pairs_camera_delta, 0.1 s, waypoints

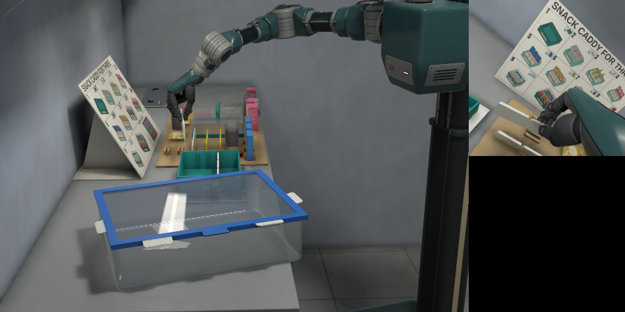R -151 -116 1887, 1 94 33, -100 1 -1, 0, tips 15 39 125, 25 52 126, 7 54 126, -10 41 58, -22 41 53. Base. Camera 644, -2 -94 -33

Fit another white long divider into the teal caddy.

position x=+25 y=+14 z=-72 rotation rx=-0.4 ry=+0.1 rz=-0.7 grip=+1 thumb thumb_x=+2 thumb_y=+21 thumb_z=-9 index index_x=-4 index_y=-11 index_z=-5 middle middle_x=-1 middle_y=-9 middle_z=-5 ring ring_x=+0 ring_y=+1 ring_z=-2 little little_x=+0 little_y=+1 little_z=-2 | base forward=+0 left=+0 turn_left=+0.0
